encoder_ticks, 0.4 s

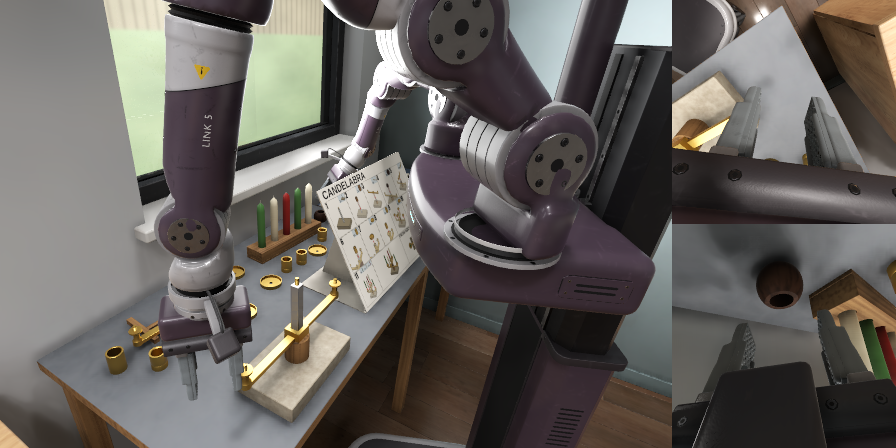R joints 66 73 24 53 56 44 47, 376 -574 73, 54 20 -82, -36 93 0, 60. L joints 15 46 3 120 0 10 -81, 390 279 182, 0 0 -100, 91 41 0, 42. Torso joints 816. Base. Camera 216 614 582, 8 -89 -44, -99 -12 5
2795,2877,2318,2652,2689,2543,2579,60,2224,2574,2086,3415,2046,2164,1129,42,816,0,0,2048

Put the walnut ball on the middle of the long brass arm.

2787,2958,2297,2593,2693,2539,2581,60,2223,2574,2086,3415,2045,2164,1130,42,816,0,0,2048
